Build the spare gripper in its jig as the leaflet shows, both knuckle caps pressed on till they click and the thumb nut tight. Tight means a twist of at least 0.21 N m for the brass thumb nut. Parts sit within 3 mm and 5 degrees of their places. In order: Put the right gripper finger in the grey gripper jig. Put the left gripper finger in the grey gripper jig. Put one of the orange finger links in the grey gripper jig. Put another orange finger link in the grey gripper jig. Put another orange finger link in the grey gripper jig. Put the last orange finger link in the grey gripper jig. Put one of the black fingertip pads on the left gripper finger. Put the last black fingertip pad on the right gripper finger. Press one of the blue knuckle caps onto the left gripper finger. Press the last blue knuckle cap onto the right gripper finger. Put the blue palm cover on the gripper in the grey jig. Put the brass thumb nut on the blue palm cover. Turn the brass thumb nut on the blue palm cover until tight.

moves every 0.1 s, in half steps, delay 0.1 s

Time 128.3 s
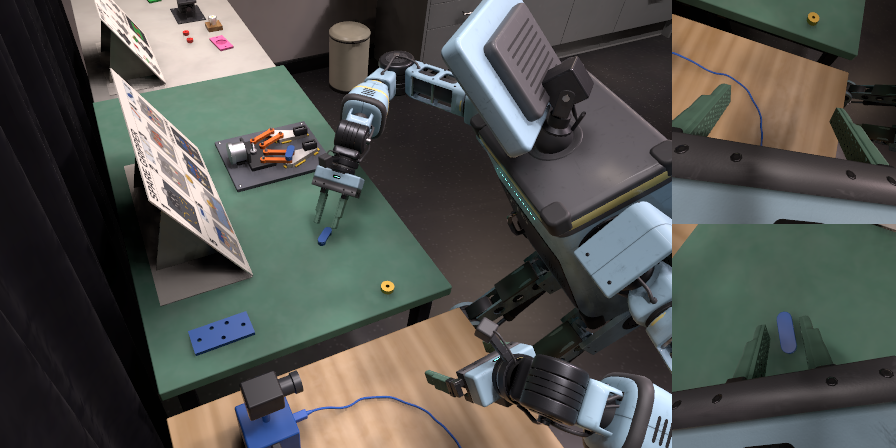C544 R499722475472571436408499538034e546679581 L554693368466571562588500548110e646674317

hold
R497518495499500498500
R494532489
R494534489
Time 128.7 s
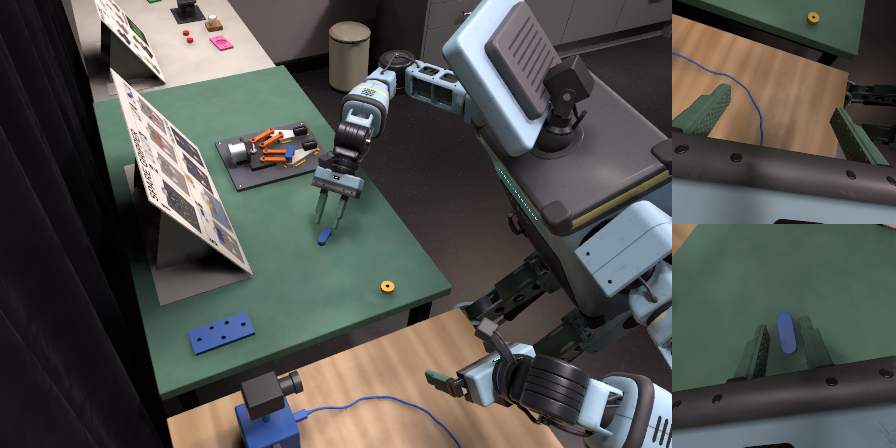C544 R499723474473571435408499538034e545679581 L554693368466571562588500548110e646673317

R496528493
R498516496
hold
hold
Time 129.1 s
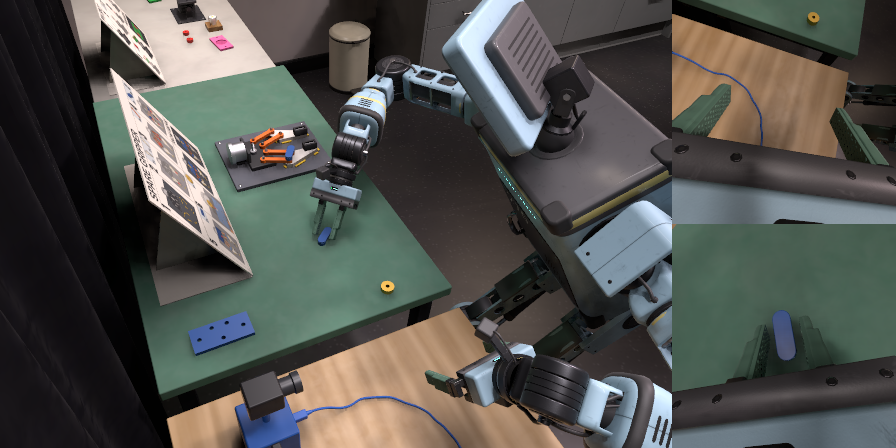C544 R498729472473571435408500538034e544682579 L554693368466571562588500548110e646673317

R500500500
hold
R500500500500500500466
hold
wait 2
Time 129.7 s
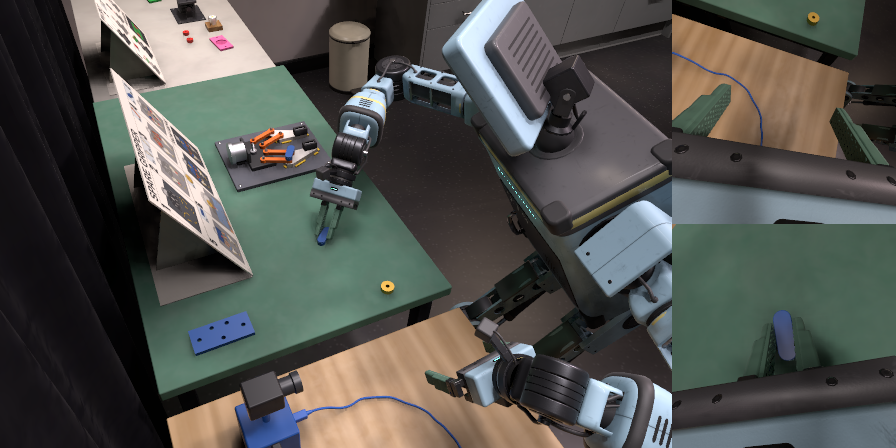C544 R498729472473571435408500538019e544682579 L554693368466571562588500548110e646673317

R500492500
R500476500
R497454506500506500500
R491428521500514500500e510470515
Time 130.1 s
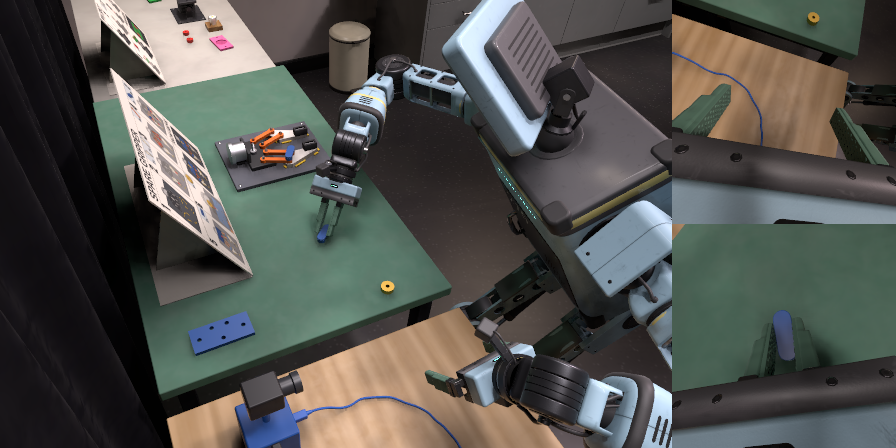C544 R498725473473571436408500539019e544681579 L554693368466571562588500548110e646673317

R478422548500528500500e523466526
R465430582500544500500e540470540
R454448606500554500500e549478544
R449470618500560500500e546488539 Le497506499
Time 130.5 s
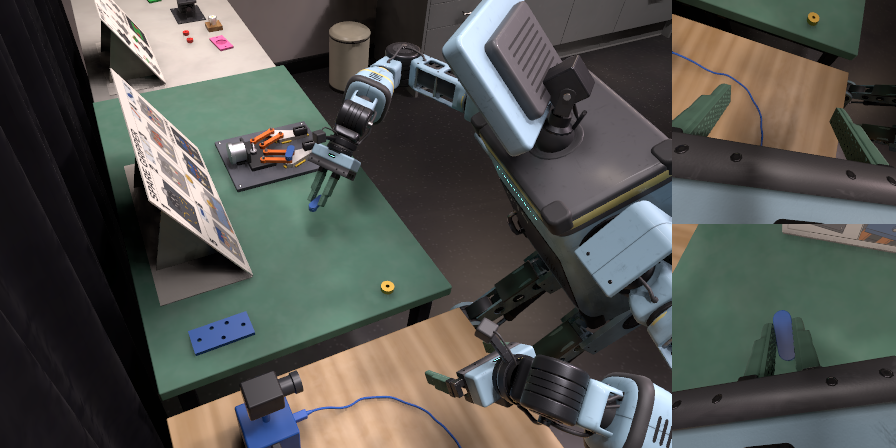C544 R492710486457571445421500561019e549675585 L554693368466571562588500548110e646673317

R449484620500562500500e541494530
R451492621502562499500e537500528
R450492624503562501500e528496519
R451500626500562500500e524498515
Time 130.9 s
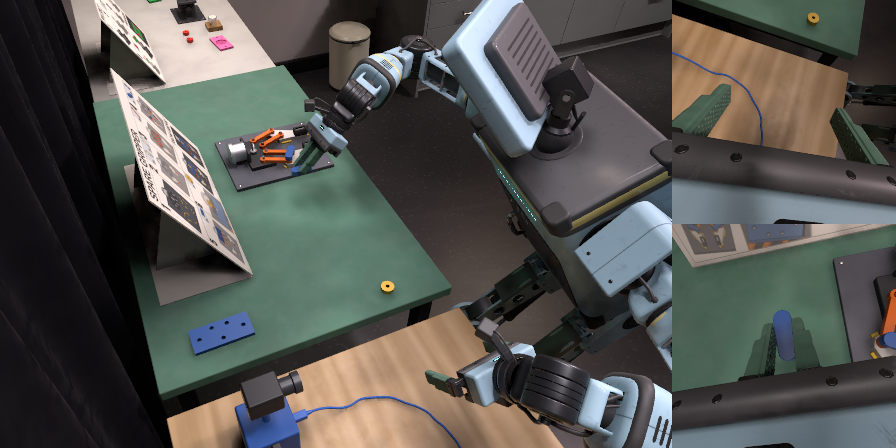C544 R480706512437571470457500590019e559673592 L554693368466571562588500548110e646674317

R453502625500564500500
R455506624502562499500
R456508626503562501500
R458510625503564501500
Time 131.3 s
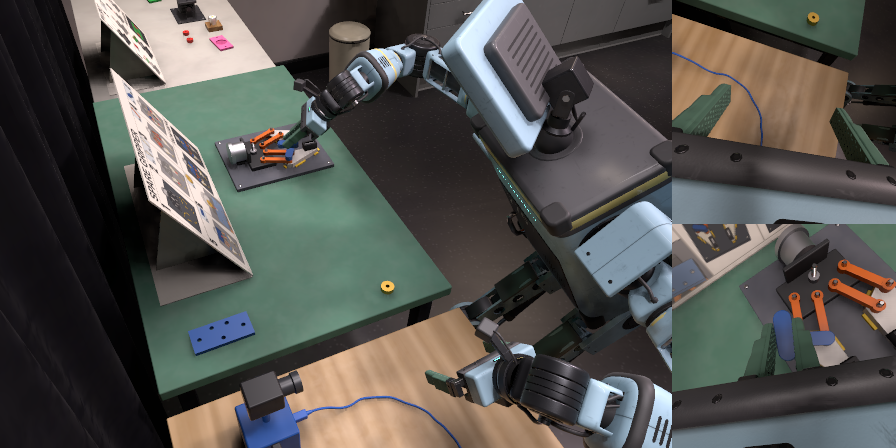C544 R470707540430571502503500600019e562673595 L554693368466571562588500548110e646674317

R459516624500562500500
R460524621500562500500e476500485
R469532598502552499500
R481536562503534501500
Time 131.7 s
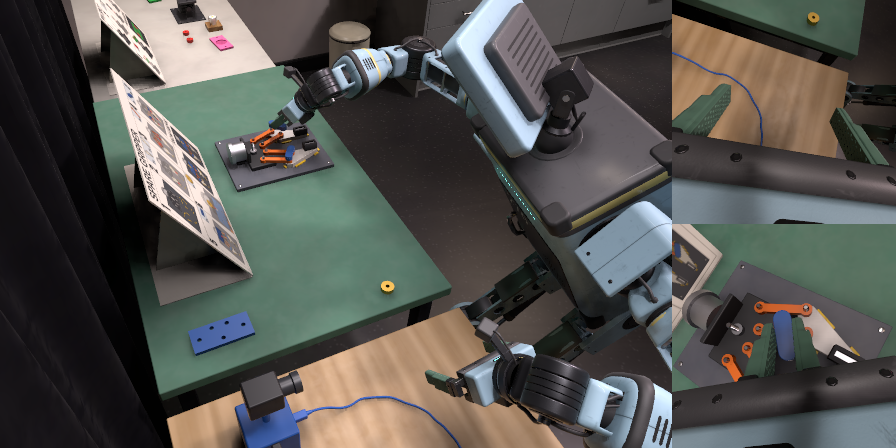C544 R461711566438571533547500588019e560674593 L554693369466571562588500548110e646674317

R491534530503516501500
R497516511
hold
hold
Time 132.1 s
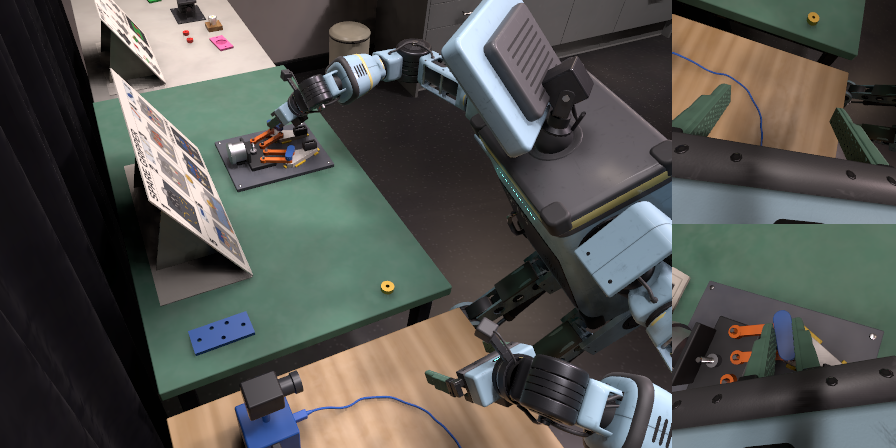C544 R459716573442571541557500582019e557675591 L554693368466571562588500548110e646674317

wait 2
R501504497
R501508497499502498500
R502510499
R500512500500502500500
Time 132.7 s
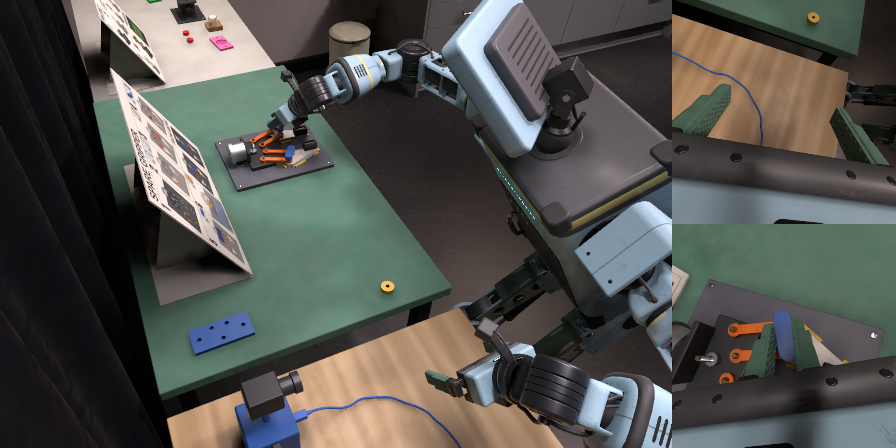C544 R459717572442571541557500582019e557675591 L554693368466571562588500548110e646674317

R500512500
R500512500
R500512500
R500512500
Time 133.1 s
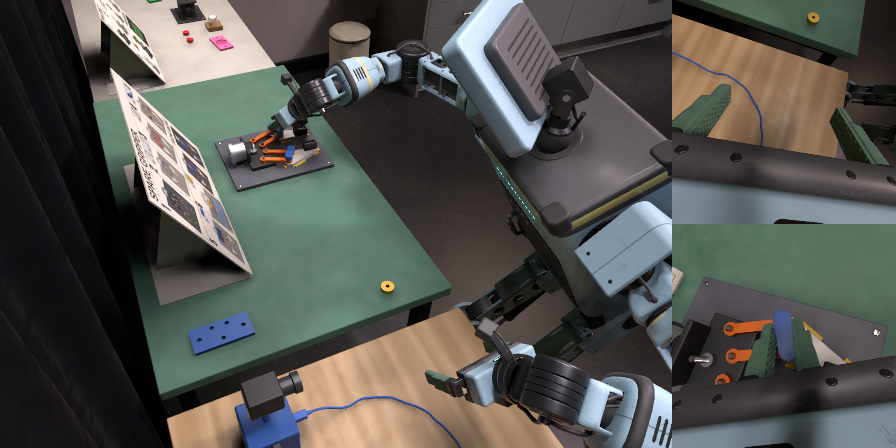C544 R459719572443571541558500581019e557676591 L554693368466571562588500548110e646674317

R500510500
R500510500
hold
hold
R498502501500500500500
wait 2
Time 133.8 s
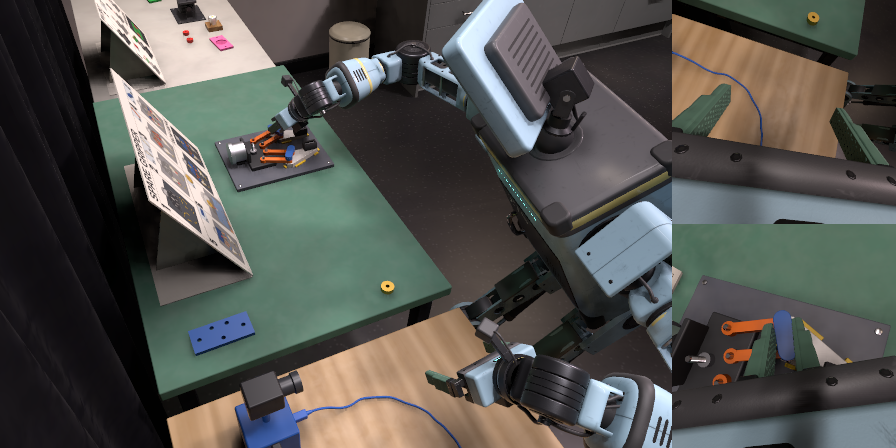C544 R459720572442571541558500581019e557676591 L554693368466571562588500548110e646674317

hold
R500500500
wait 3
R500500500500500500540
R500504500500500500540
R500508500500500500540
R500508500500500500534
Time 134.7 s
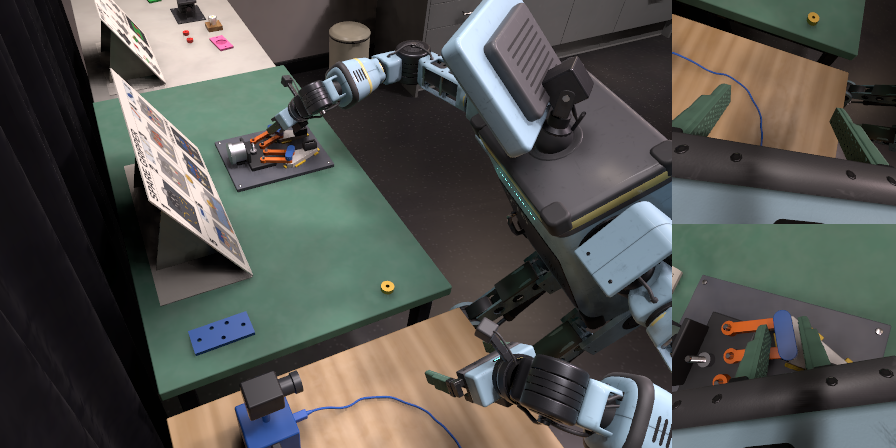C544 R459720572442571541558500582038e557676591 L554693368466571562588500548110e646674317

hold
hold
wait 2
R500498500
R500480500
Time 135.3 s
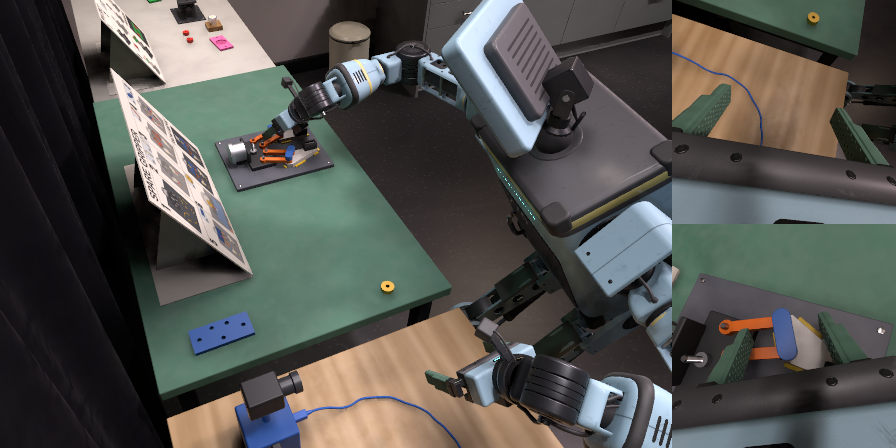C544 R459721572442571541558500582072e557677591 L554693368466571562588500548110e646674317

R501458497
R507450471500494500500
R516454437500488500500
R522466405500482500500
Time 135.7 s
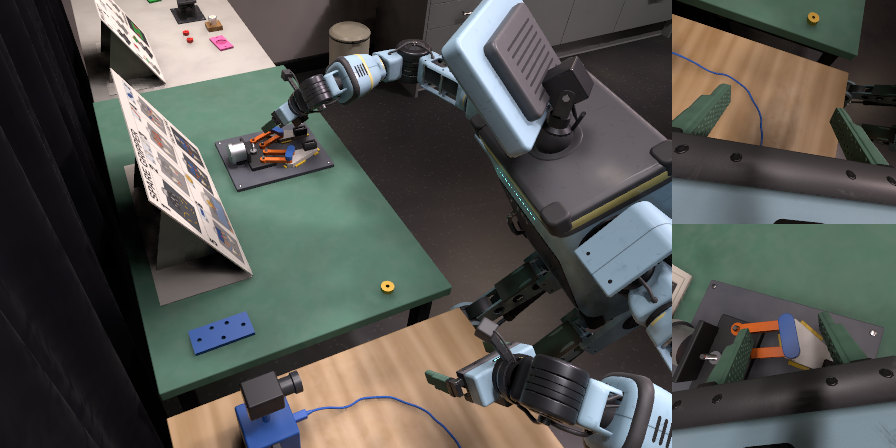C544 R460714570442571540556500583072e557675591 L554693369466571562588500548110e646674317

R525478385503478501500
R527488377503476501500e474496480
R527494377501476502500e468494474
R523494377500476500500e462496468
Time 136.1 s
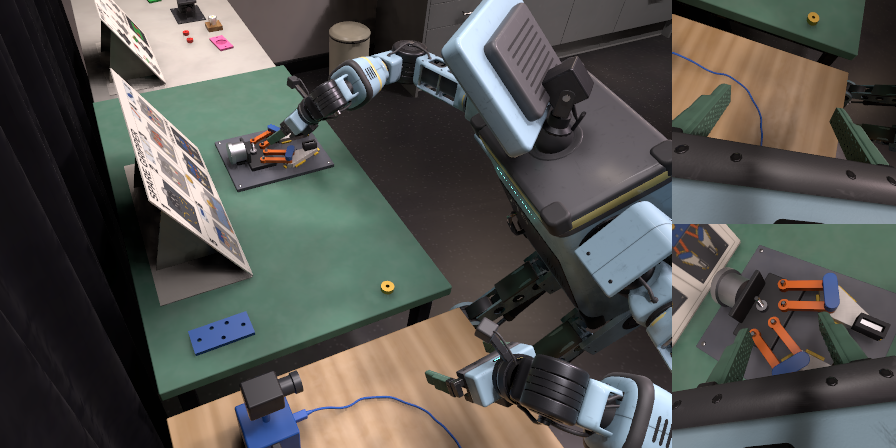C544 R466708546435570531543499590072e553674588 L554693368466571562588500548110e646674317

R520496376500476500500e455500458
R514498373501476502500e449500448
R511498372501476502500e447502440
R507498372498476501500e447500435 Le501502502
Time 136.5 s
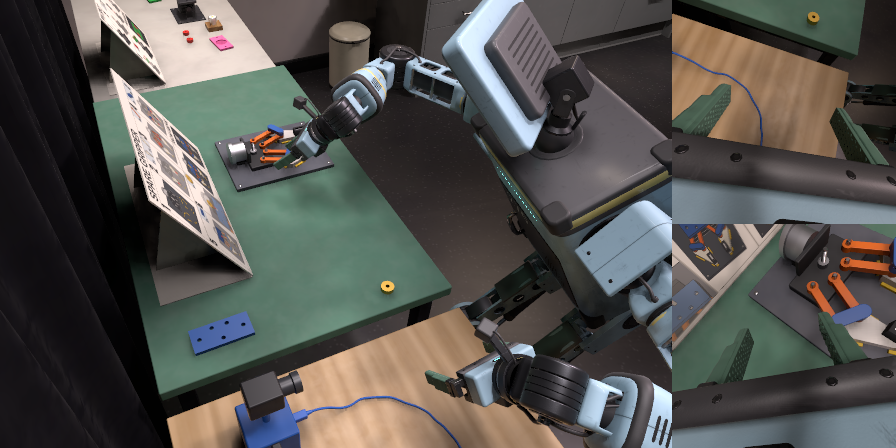C544 R470707519430569519526499597072e543674579 L554693369466571562588500548110e646673317

R504500371498476501500e449500430
R499500371501476502500e451502420
R495498371501476502500e456500417
R491502373499476503500e461502414
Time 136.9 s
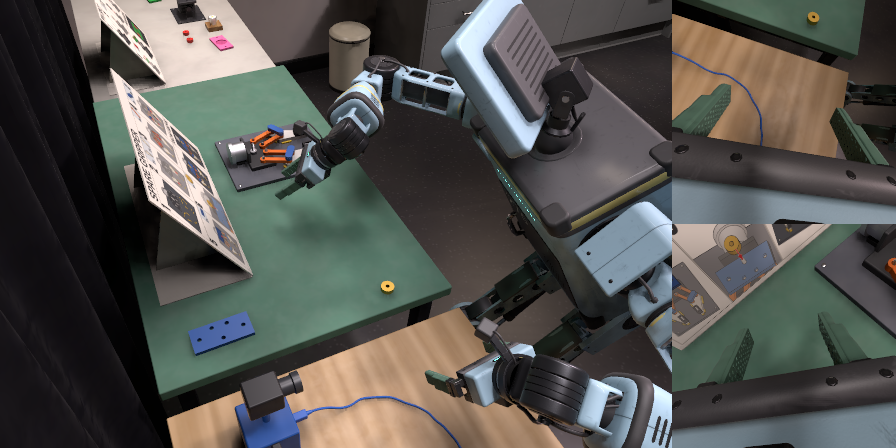C544 R471707491427568506508499600072e532674563 L554693369466571562588500548110e646674317

R490504374499476503500e466502411
R487502373499476503500e472502409
R484500372498476501500e478502408
R482504373498476501500e484504411
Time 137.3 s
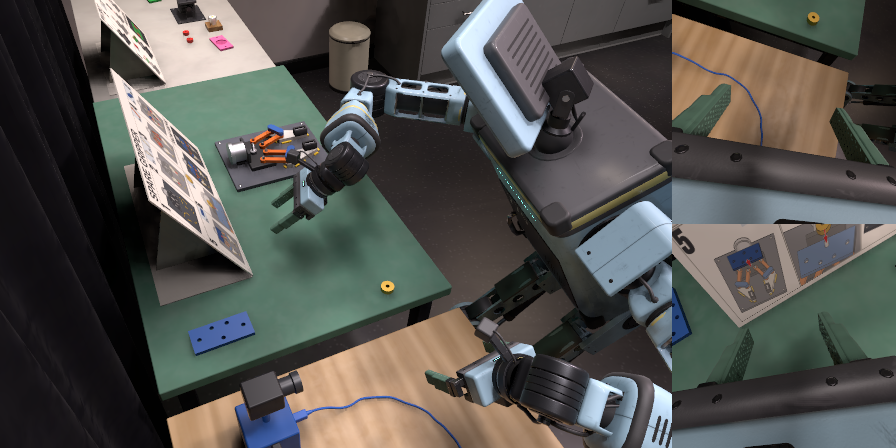C544 R469707463426567494490499600072e524674543 L554693368466571562588500548110e646674317

R480506373499476503500e490504408
R477510376499476503500e495506405
R477512376499474503500
R478528382499476503500
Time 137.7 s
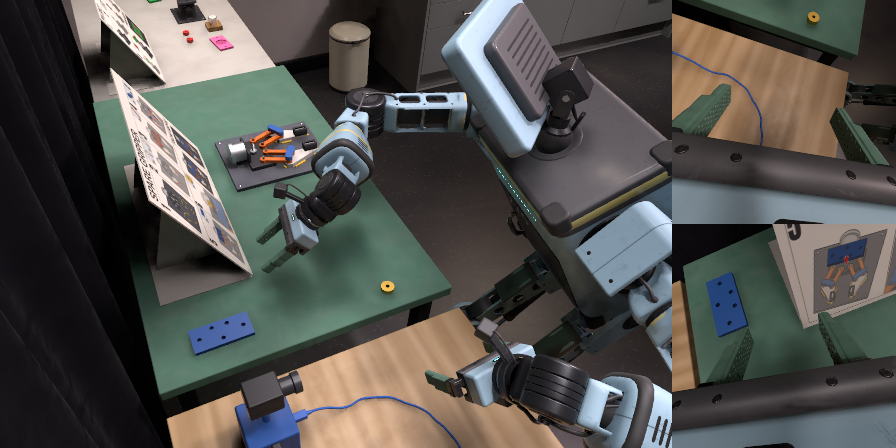C544 R465709435428566480473499596072e521675522 L554693368466571562588500548110e646674317

R479546389498478501500
R484554423498484501500
R491552462499492503500
R494534489499496503500
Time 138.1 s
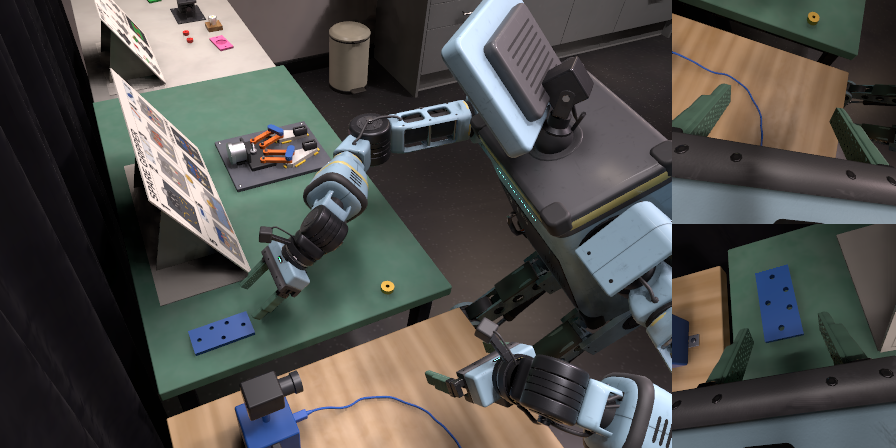C544 R461717412431566469458499591072e524680503 L554693368466571562588500548110e646674317

R497514499498498501500
hold
hold
R495518498
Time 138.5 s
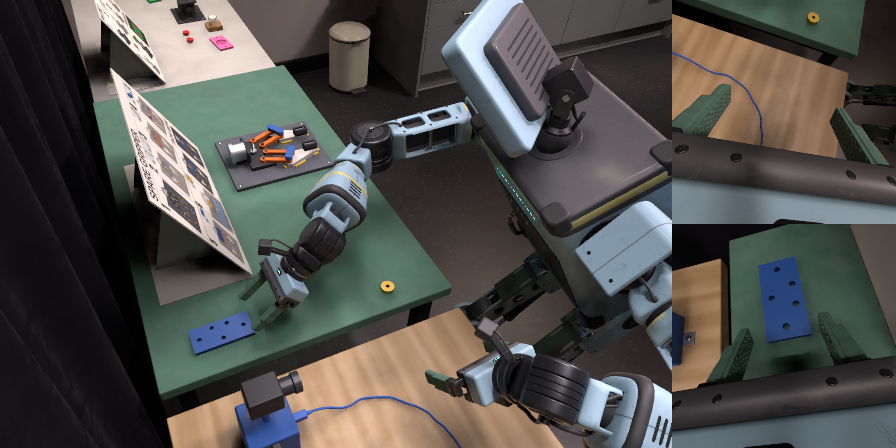C544 R461721410431565467456499590072e525683502 L554693369466571562588500548110e646674317

R489534497
R487538498
R491528496
R495516498
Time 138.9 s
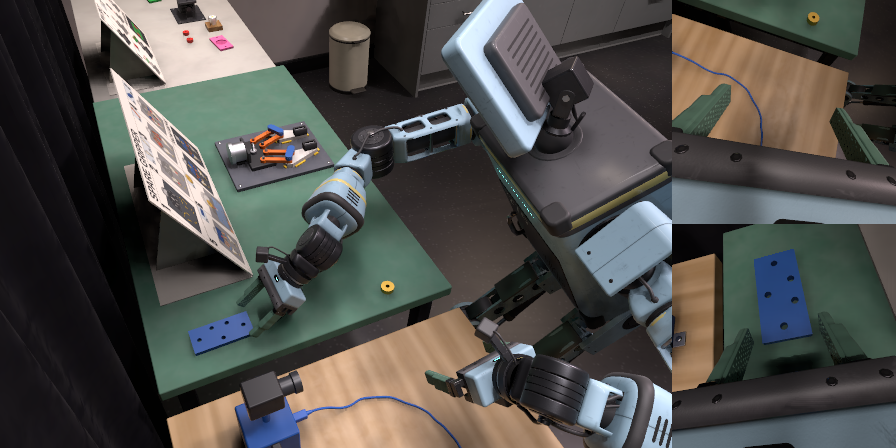C544 R459727410431565467456499590072e525686500 L554693368466571562588500548110e646674317

hold
hold
hold
R500500500500502500460
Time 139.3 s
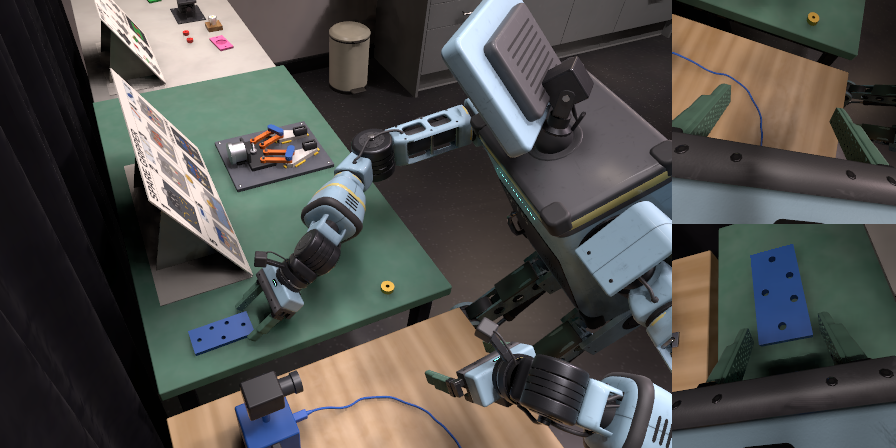C544 R458729410431565467456499590072e526687499 L554693368466571562588500548110e646674317

R500500500500502500460
R502500499500500500460
R500500500500500500460
R500500500500500500490
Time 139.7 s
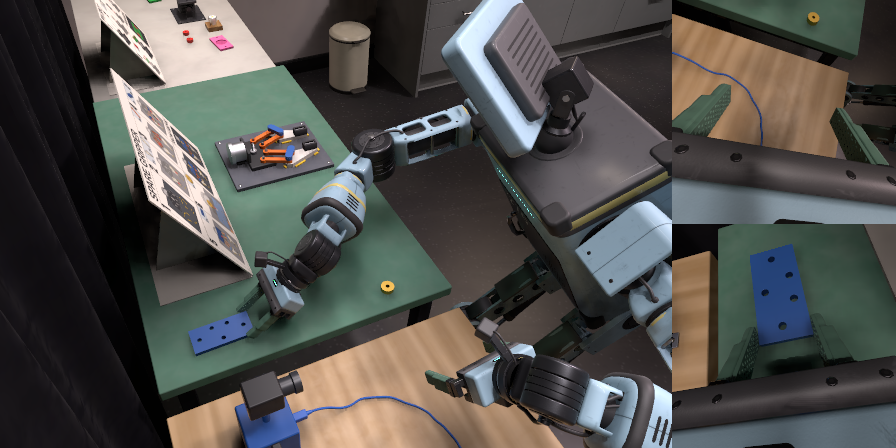C544 R458729410431565468457499590057e526687499 L554693368466571562588500548110e646674317

R500500500500500500490
R500492500500500500490
R500476500
R503450501500502500500
R512424505500506500500e492454506
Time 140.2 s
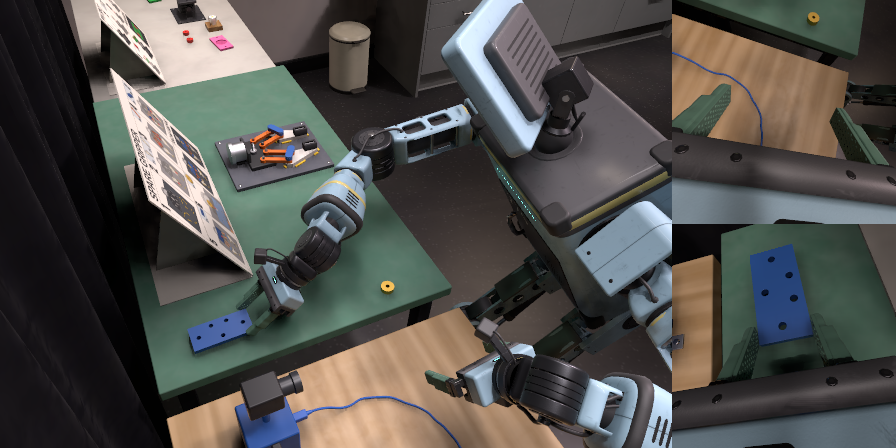C544 R458725410431565468457499590057e526686499 L554693368466571562588500548110e646674317

R532410517500512500500
R557412531500520500500
R581430541499528498500
R597450550500534500500
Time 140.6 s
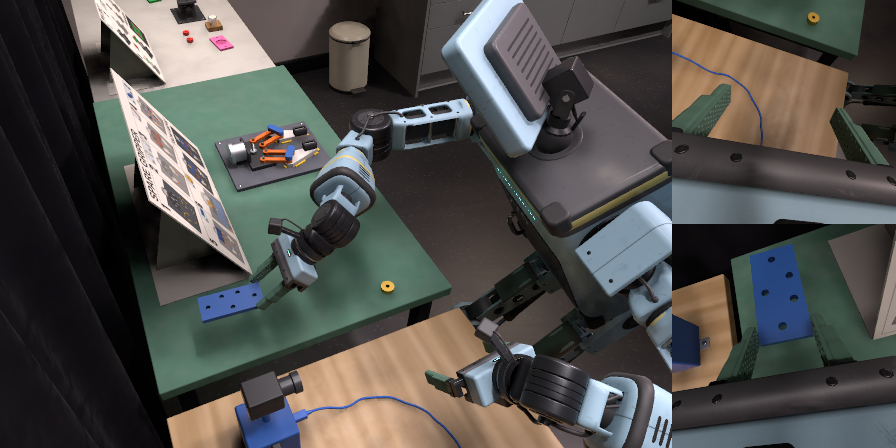C544 R468707415428565476468500595057e524676503 L554693368466571562588500548110e646674317

R600472565502536499500
R592484580502538499500e495484525
R566492599500540500500e496460539
R534496615500538500500e499432553
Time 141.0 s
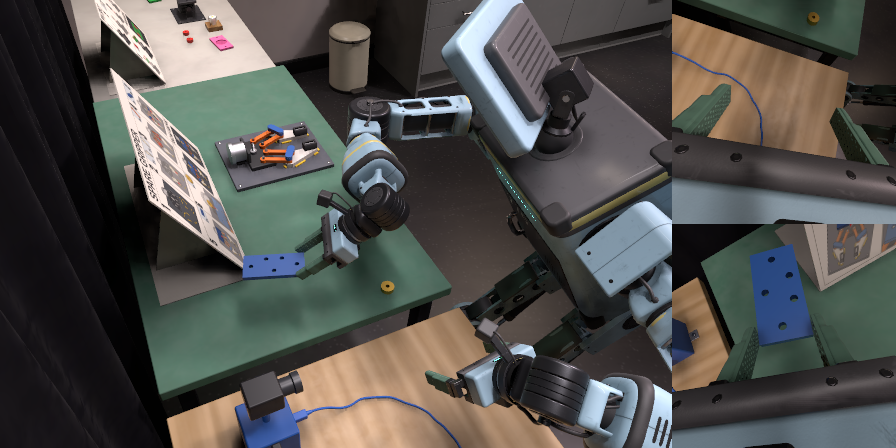C544 R488701430424565495494500600057e522671509 L554693368466571562588500548110e646674317

R507500628502538499500e503430569 Le500500500
R489502633501540497500e505446574
R475504631499540498500e510454570
R466502627500538500500e512466569
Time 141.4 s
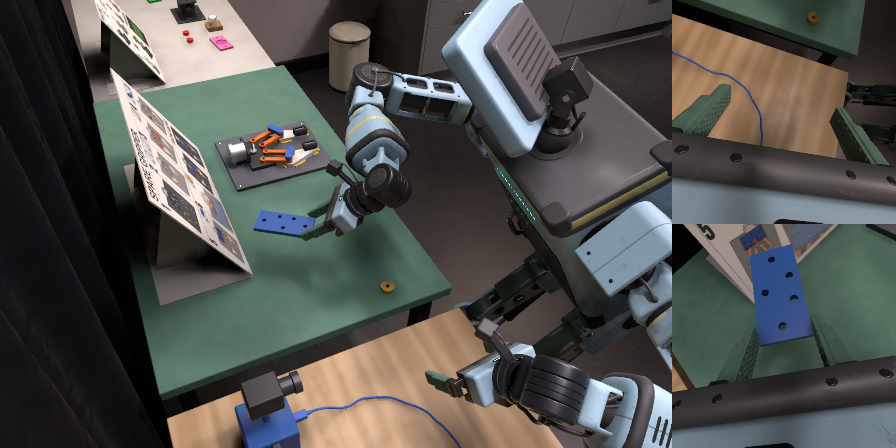C544 R488701457426565517523500597057e523658523 L554693368466571562588500548110e646674317

R461504627502538499500e510490570
R459504624500538500500e510502565
R456504621500538500500
R454502618500538500500
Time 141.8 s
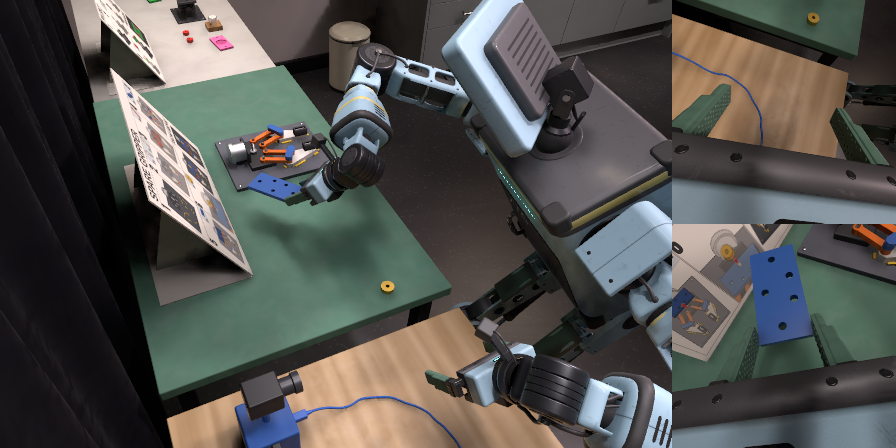C544 R479702485434565537549500587057e525654539 L554693368466571562588500548110e646673317

R454506618502538499500
R451504617501536502500e513510545
R450504615501536502500e512504535
R449504613500536500500
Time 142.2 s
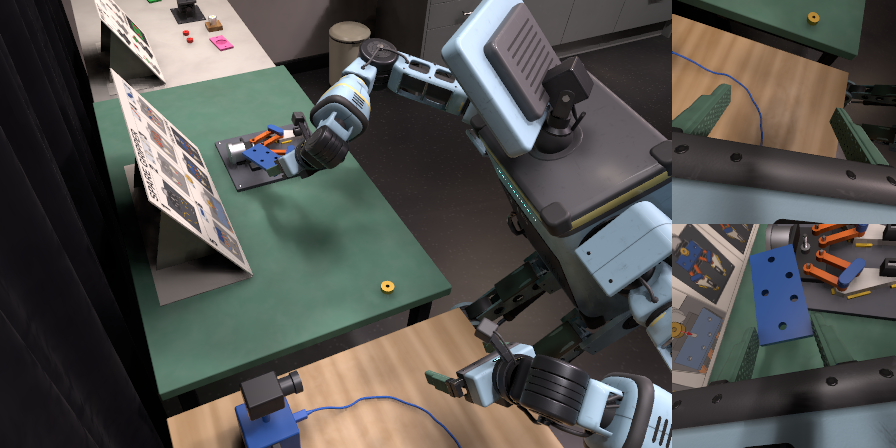C544 R468703510447565554572500570057e528657551 L554693368466571562588500548110e646674317

R451512612500536500500
R450524610501536502500
R459534590501530502500
R476540553503518501500
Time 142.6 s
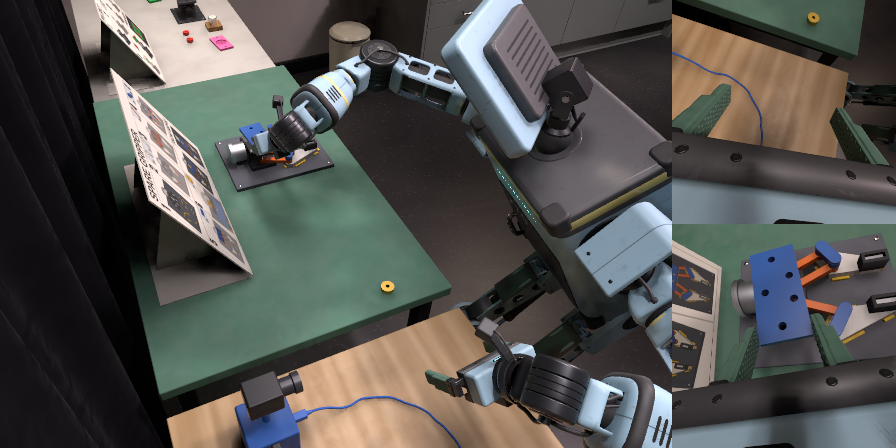C544 R458707535464566566588500547057e529660555 L554693369466571562588500548110e646674317

R490532524503508501500
R496516505
hold
R501500497
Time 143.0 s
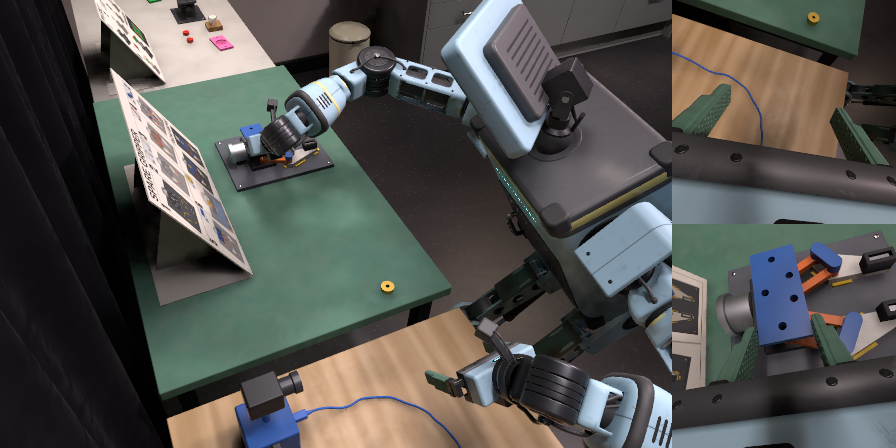C544 R455712540468565569591500542057e528664555 L554693368466571562588500548110e646674317

hold
hold
R500504500500502500500
R503508501
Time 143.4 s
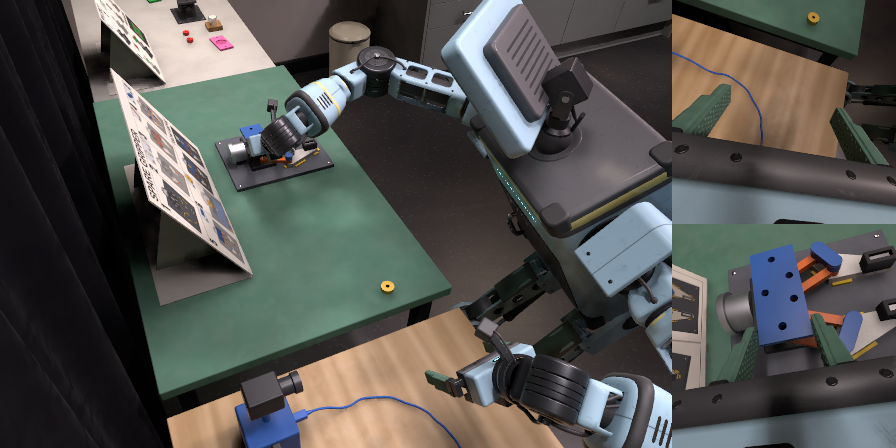C544 R455712540468565569591500542057e528664555 L554693368466571562588500548110e646674317

R503510501
R501508502
R500508500
R500508500
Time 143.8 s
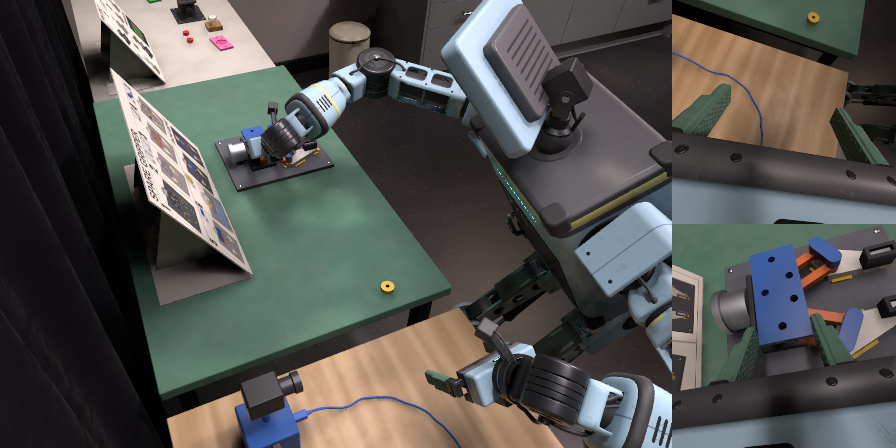C544 R456714540468565569591500541057e528665555 L554693368466571562588500548110e646674317

hold
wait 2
R500502500
R500506500
R500510500
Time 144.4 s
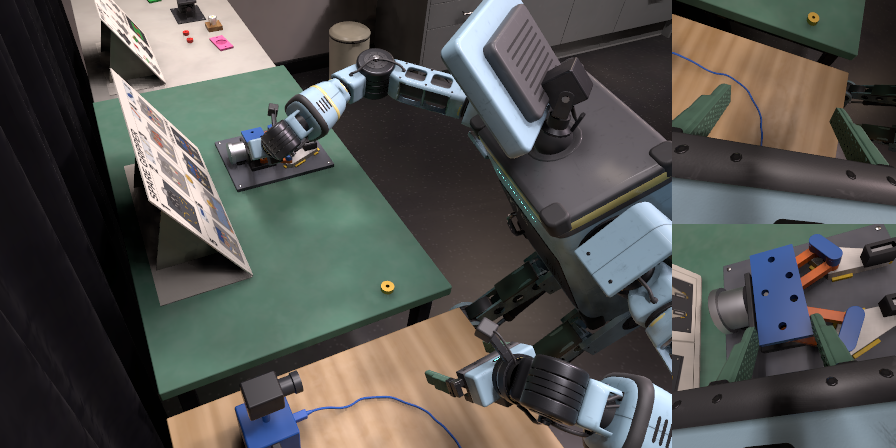C544 R456715540468565569591500541057e528666555 L554693368466571562588500548110e646674317

R500512500
R500512500
R500510500
R500510500e497498495
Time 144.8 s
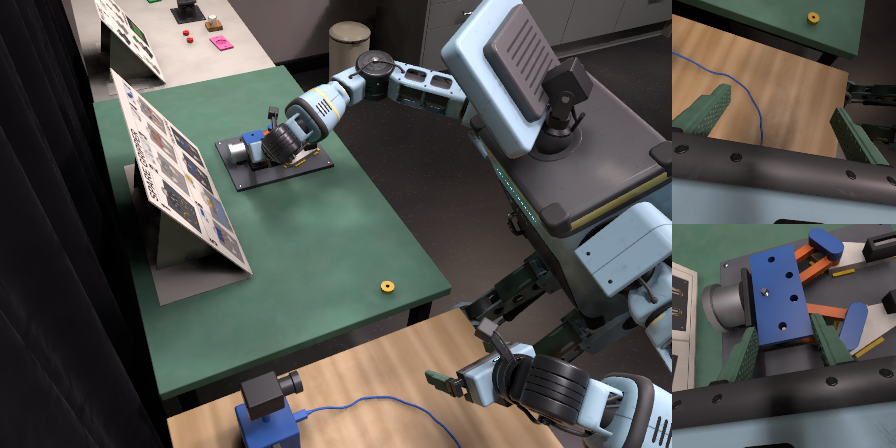C544 R456718540468565569591500541057e528667555 L554693368466571562588500548110e646674317

R500510500
R500508500
hold
hold
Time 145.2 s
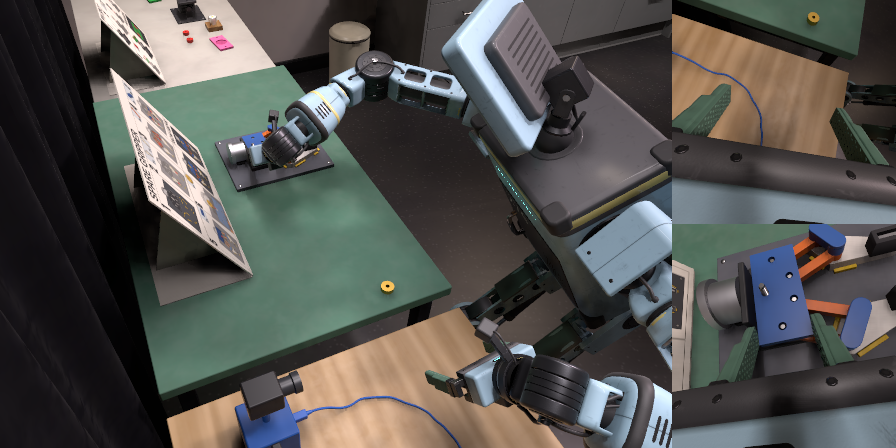C544 R455720540468565569591500542057e528667554 L554693368466571562588500548110e646673317

R500500500500502500514
R500500500500502500510
hold
hold
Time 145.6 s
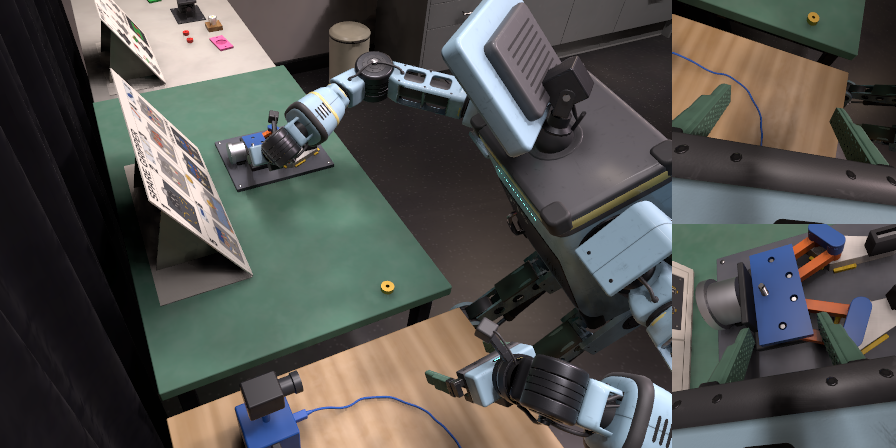C544 R455720540469565569591500541067e528667554 L554693368466571562588500548110e646673317

hold
R500486500
R500466500
R508464473500484500500
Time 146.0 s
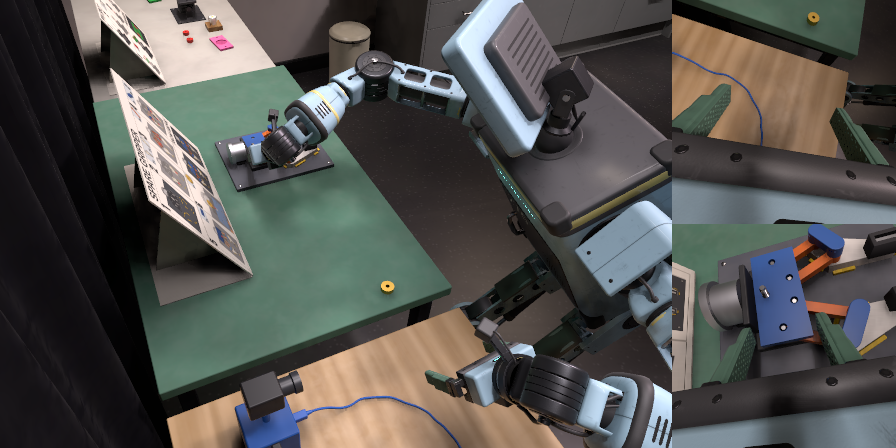C544 R455718540469565570591500541067e528667554 L554693368466571562588500548110e646673317

R517478434499464498500
R524490405499450498500
R527492393497444499500e506484506
R531494388497442499500e504482503 Le500502500
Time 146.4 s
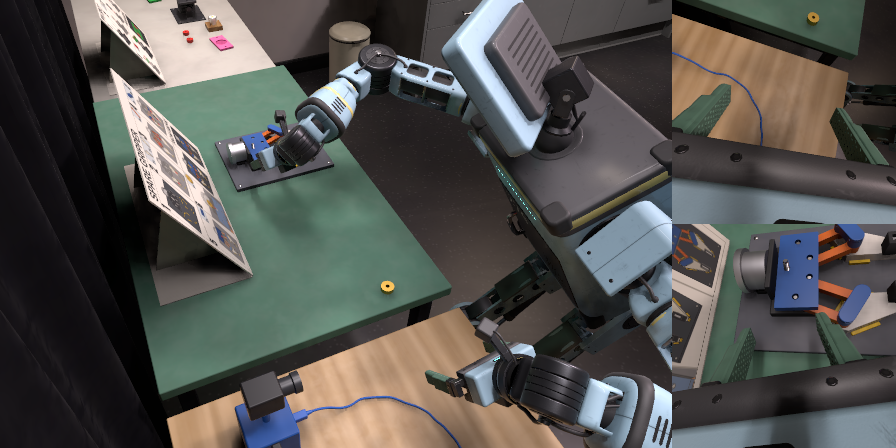C544 R460713524451565558576500565067e529663556 L554693368466571562588500548110e646673317

R535492386497440499500e502486499
R545496388499440498500e501490497
R548494390499440498500e501488497
R555498396498440496500e502496504
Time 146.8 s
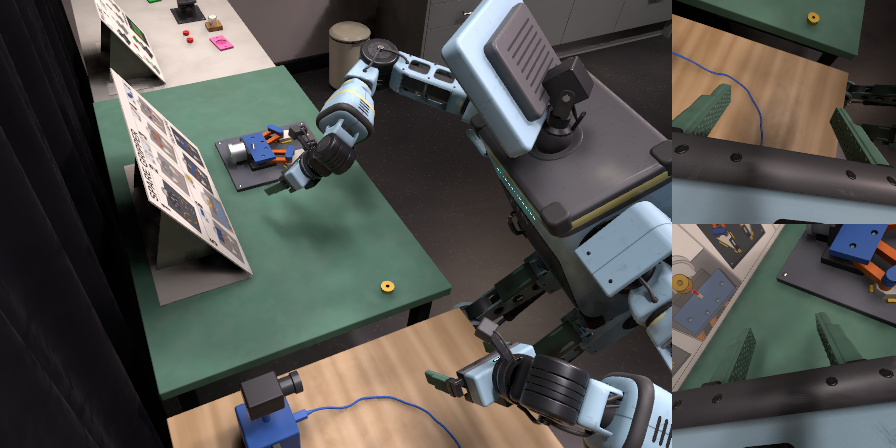C544 R469712500432566530540500592067e530660556 L554693368466571562588500548110e646674317

R564498398498438496500e502498504
R573502402499440498500e501496502
R576502405499440498500e500492496
R581504409501440497500e499494494
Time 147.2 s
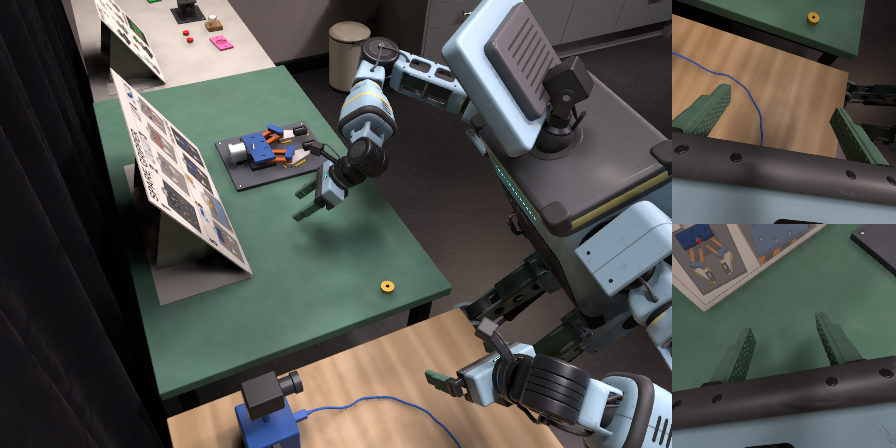C544 R484712478427568497495500600067e530659556 L554693369466571562588500548110e646673317

R585502412501440497500e497498495
R591506415501438497500e496502493
R592504417499438498500e496496488
R594506421501440497500e492498486
